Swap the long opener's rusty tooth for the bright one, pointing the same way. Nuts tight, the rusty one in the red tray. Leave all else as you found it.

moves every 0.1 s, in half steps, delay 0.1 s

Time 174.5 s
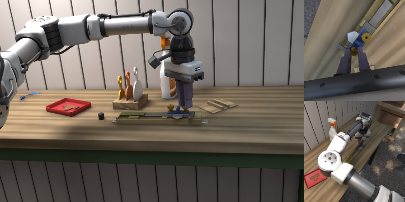C520 R515589473500600500451500587016e425532481

R500500500500618500500
R500500500500618500500
R500500500500618500500e503512501
R500500500500612500500
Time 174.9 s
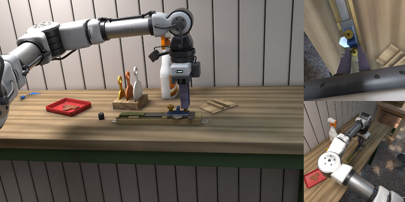C520 R515589472500600500536500593016e425536482

R500500500500588500500
R500500500500562500500e500500500
R500500500500550500500
R500500500500548500500
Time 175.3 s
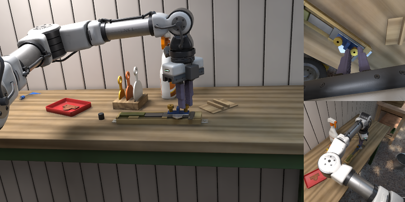C520 R515589472500600500583500556016e425537482

R500500500500548500500
R500500500500546500500
R500500500500536500500
R500500500500524500500
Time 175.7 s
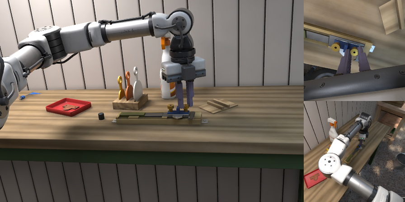C520 R515589472500600500597500526016e425539482

R500500500500520500500e502492499
R500500500500518500500
R500500500500518500500
R500500500500518500500
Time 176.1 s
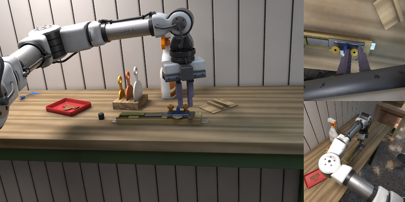C520 R515589472500600500599500514016e425538482

R500500500500520500500
R500500500500520500500
R500500500500496500500
R500500500500490500500
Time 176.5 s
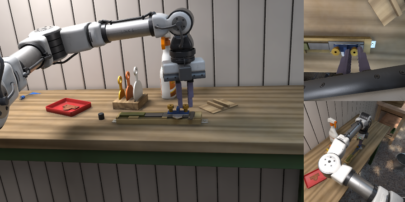C520 R515589472500600500600500503016e425539482

hold
hold
hold
R500500500500498500513
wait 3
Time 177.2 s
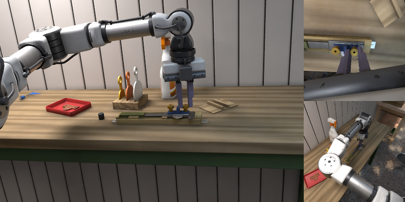C520 R515589472500600500600500507016e425539482

hold
hold
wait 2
R500480500
R500458500500500500540
